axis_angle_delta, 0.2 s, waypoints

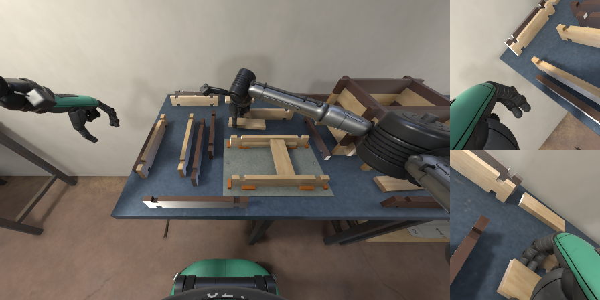R 629 -39 36, 0 0 -100, 99 -10 0, 42, tips 15 18 124, 24 74 125, 6 75 125, -9 40 60, -21 40 54. L 489 366 111, 0 0 -100, -94 33 0, 59, tips 15 -10 125, 24 -83 125, 7 -83 125, -10 -40 66, -21 -40 59. Base. Head 0 41. Camera 147 0 422, 65 0 -76, 0 -100 0

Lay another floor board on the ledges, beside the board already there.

right position: -1.7 1.2 3.2; rotation: 0.00 0.00 1.00 7.0; gripper: 2.7; thumb: 0.2 2.3 -0.5; index: -0.1 -1.2 -0.2; middle: -0.1 -1.1 -0.3; ring: -0.1 0.0 -0.2; little: 0.0 0.1 -0.2
left position: 0.0 0.0 0.0; gripper: 5.9; thumb: 0.0 0.1 0.0; index: 0.0 0.0 0.0; middle: 0.0 0.0 0.0; ring: 0.0 0.0 0.0; little: 0.0 0.0 -0.1
base: 0.0 0.0 0.0
head: -0.1 -0.1
